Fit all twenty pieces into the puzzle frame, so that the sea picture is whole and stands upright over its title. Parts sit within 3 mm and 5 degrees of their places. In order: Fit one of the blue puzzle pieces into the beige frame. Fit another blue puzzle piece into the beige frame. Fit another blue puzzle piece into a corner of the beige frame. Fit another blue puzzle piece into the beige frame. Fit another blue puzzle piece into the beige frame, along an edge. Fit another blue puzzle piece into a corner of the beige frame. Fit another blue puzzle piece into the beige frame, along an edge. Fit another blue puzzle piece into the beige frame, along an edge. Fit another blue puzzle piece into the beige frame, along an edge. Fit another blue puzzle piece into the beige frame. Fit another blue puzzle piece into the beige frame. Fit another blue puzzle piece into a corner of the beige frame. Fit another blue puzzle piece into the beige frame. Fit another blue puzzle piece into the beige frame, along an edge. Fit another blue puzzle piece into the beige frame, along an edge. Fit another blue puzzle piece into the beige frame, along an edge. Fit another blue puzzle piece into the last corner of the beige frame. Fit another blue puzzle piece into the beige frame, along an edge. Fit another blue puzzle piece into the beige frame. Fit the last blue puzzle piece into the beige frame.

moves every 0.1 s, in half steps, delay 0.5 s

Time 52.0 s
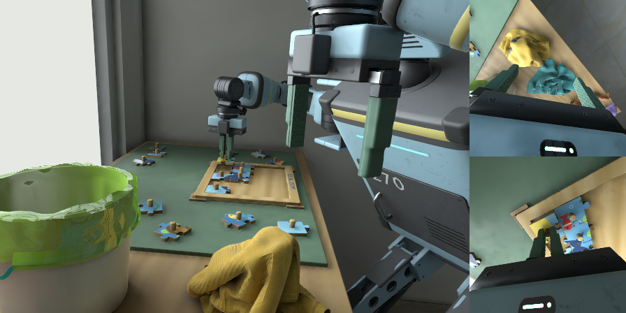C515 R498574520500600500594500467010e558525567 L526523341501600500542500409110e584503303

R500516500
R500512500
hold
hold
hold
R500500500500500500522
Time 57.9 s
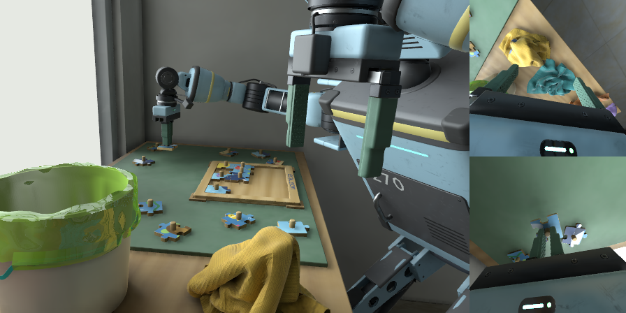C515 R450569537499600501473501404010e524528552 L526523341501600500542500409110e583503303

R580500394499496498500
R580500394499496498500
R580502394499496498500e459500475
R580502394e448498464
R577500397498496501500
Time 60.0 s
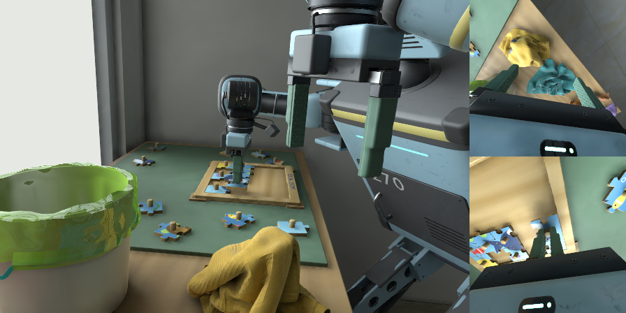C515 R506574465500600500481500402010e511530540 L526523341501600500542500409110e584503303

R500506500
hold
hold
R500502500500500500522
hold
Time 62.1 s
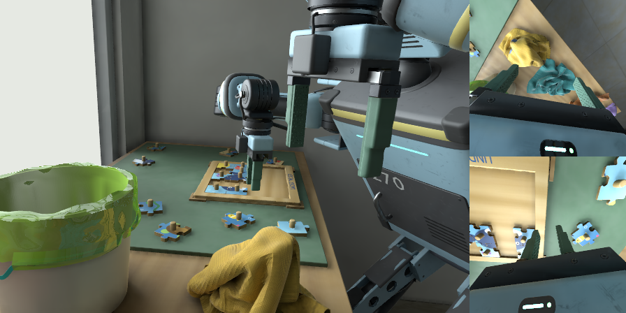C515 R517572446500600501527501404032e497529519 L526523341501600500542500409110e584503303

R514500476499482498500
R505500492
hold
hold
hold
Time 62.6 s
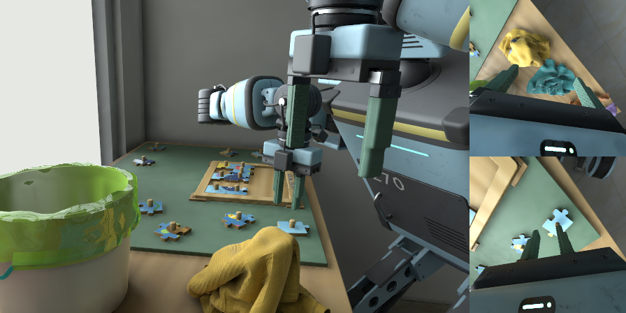C515 R532571421499600501580501440032e490529483 L526523341501600500542500409110e584503303

R500512500
R503524501
R503534501
R500534500
R500528500
R500516500498500501467
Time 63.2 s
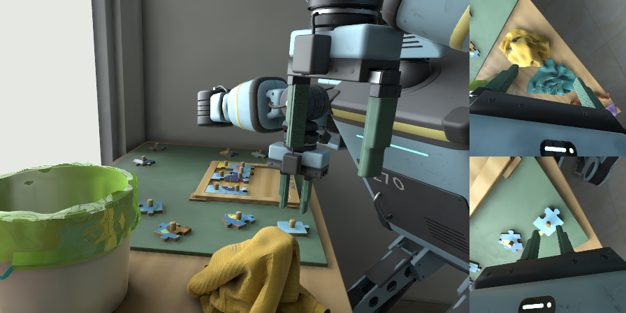C515 R534572417500600500585500447032e490529479 L526523341501600500542500409110e584503303

R500508500
hold
hold
R500496500
R500474500
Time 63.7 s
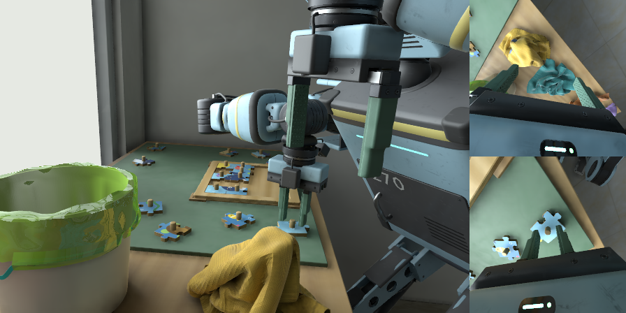C515 R534579418500600500585500447032e490534479 L526523341501600500542500409110e584503303

R501450502
R495448508500504500500
R484462521500512500500
R467480542502526499500
R451494565500540500500
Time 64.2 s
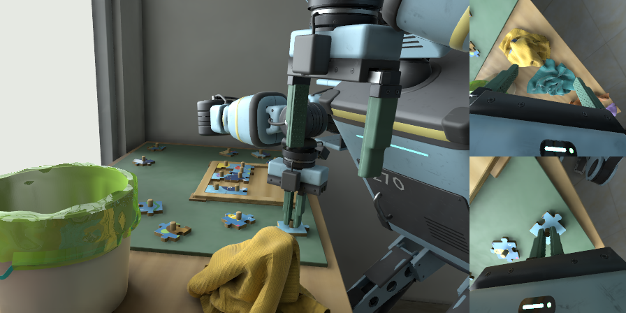C515 R534580418500600500585500447010e490534480 L526523341501600500542500409110e584503303

R443500583500548500500e515496620
R438500593500554500500
R440500597500556500500
R445500599500558500500
R449500600500556500500
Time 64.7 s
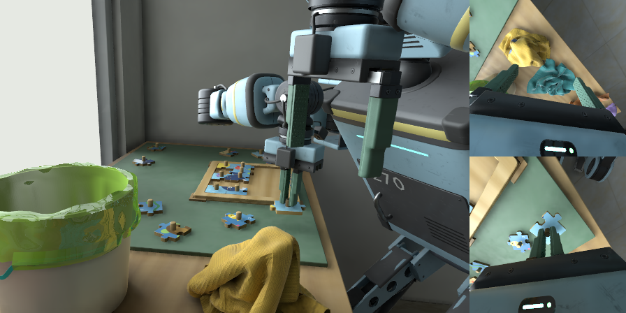C515 R530570422500600500579500438010e490529486 L526523341501600500542500409110e584503303

R453500603502556499500
R457500603502556499500
R460500604500556500500
R463500607501558502500
R469500607501558502500
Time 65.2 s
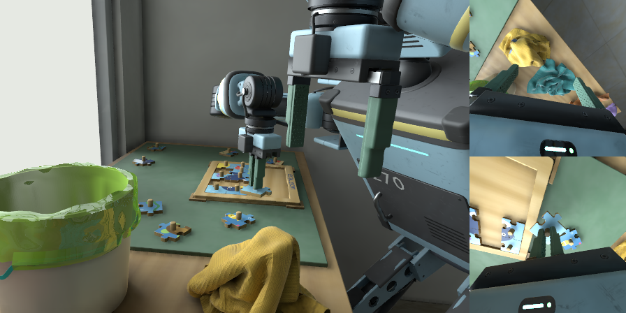C515 R515570447500600499540499408010e498529520 L526523341501600500542500409110e584503303

R474500610500556500500
R476500609500554500500
R482500601500550500500e584492542
R487502586500544500500e568498528
R492508558500530500500
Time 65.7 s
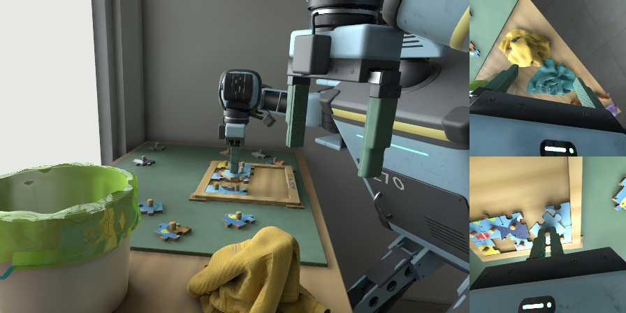C515 R503570475500600500488500401010e520528548 L526523341501600500542500409110e584503303

R495514534502516499500
R499520513
R499520503
hold
hold
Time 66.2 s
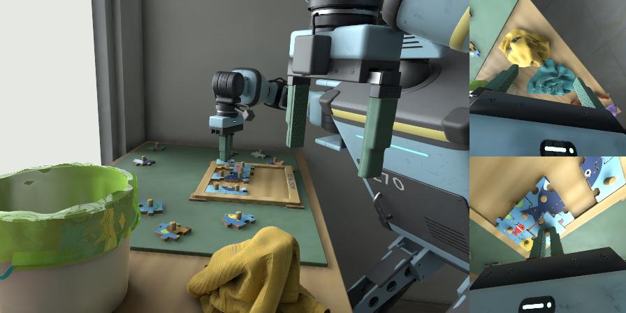C515 R497570502500600499443500418010e543526562 L526523341501600500542500409110e583503303

R502500499
hold
R500502500
R500506500501502502500
R498512501503502501500
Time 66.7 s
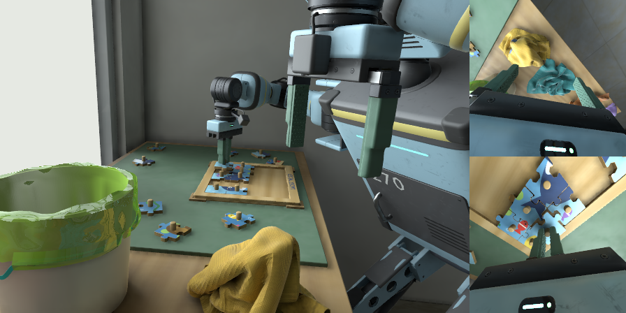C515 R496574507500600500437501422010e547525564 L526523341501600500542500409110e584503303

R500516500503500501500
R500518500
R500516500
R500514500
hold
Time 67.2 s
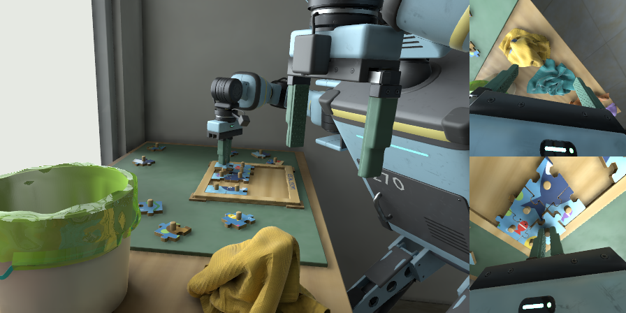C515 R496574507500600501437500422010e547525564 L526523341501600500542500409110e584503303

hold
hold
R500500500500500500523
hold
hold
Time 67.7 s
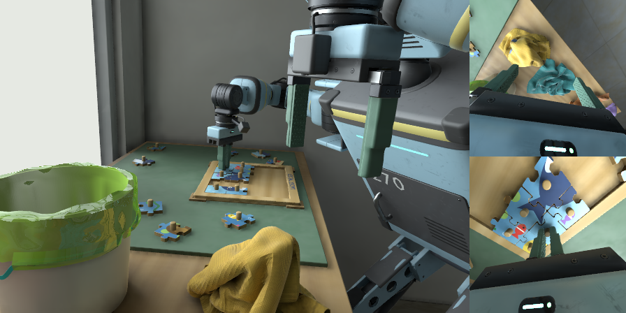C515 R496579507499600502437501422010e547525564 L526523341501600500542500409110e584503303

hold
R500490500
R500472500
R496464506500504500500
R490468512499512496500
R475480531493528494500
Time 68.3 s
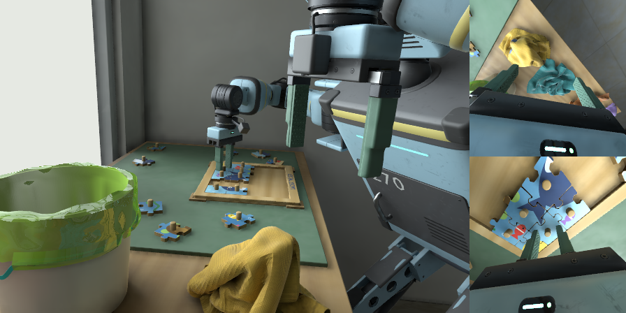C515 R496579507499600502437501422033e547525564 L526523341501600500542500409110e584503303

R455492553489548493500
R440498573486566490500e505506502
R429498584482578492500
R422498589479584495500
R421500591478584498500
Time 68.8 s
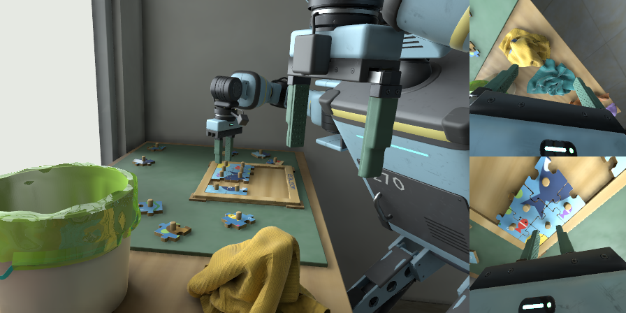C515 R495572508500600501434501425033e547525564 L526523341501600500542500409110e584503303

R421500591478584499500
R419498594477586502500
R418498594479586506500
R418500594480586509500
R417500592483584513500
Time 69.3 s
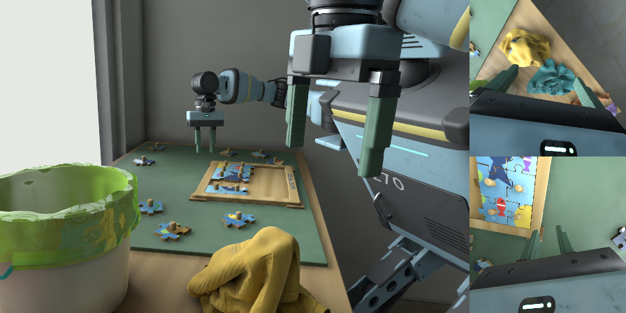C515 R479571527503599485403500477033e548525564 L526523341501600500542500409110e584503303

R415498593487584516500
R420500589489580517500
R429500584492574518500
R443500566495560515500
R462500542497540510500
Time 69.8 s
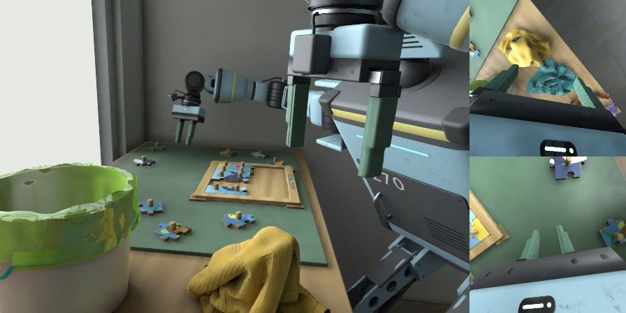C515 R457571552482594470415501553033e543525562 L526523341501600500542500409110e584503303

R478500521500520506500
R490500508501508504500
hold
hold
hold
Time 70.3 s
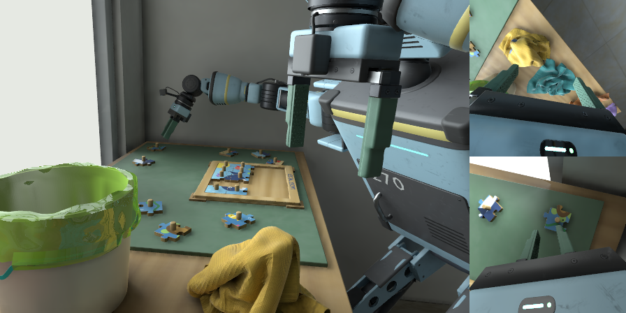C515 R438571575452586483468501595033e537526560 L526523341501600500542500409110e584503303

hold
hold
R502502499
hold
hold
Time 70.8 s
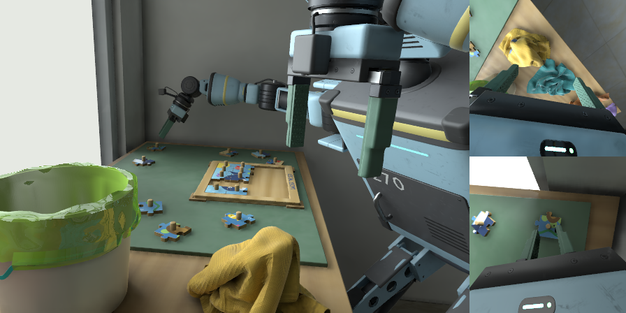C515 R435571578448585488478500597033e536527559 L526523341501600500542500409110e584503303

hold
R493512498
R485524499
R480532497
R480532497
R484526497
R490516497500500500467
